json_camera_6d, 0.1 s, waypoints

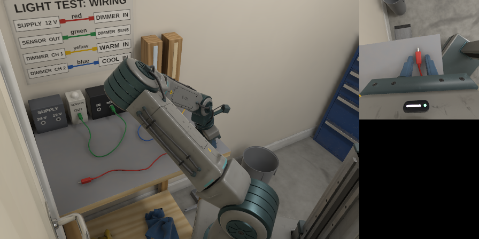R 122 91 1112, 25 64 73, 45 59 -67, 28. Base. Camera 1616, 8 -78 -62
{"arm": {"position": [0.122, 0.091, 1.112], "rotation": [0.857, -0.496, 0.137, 0.447, 0.588, -0.674], "gripper": 0.028}, "base": [0.000, 0.000, 0.000]}

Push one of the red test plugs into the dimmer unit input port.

{"arm": {"position": [0.122, 0.090, 1.113], "rotation": [0.857, -0.496, 0.137, 0.448, 0.588, -0.673], "gripper": 0.000}, "base": [0.000, 0.000, 0.000]}
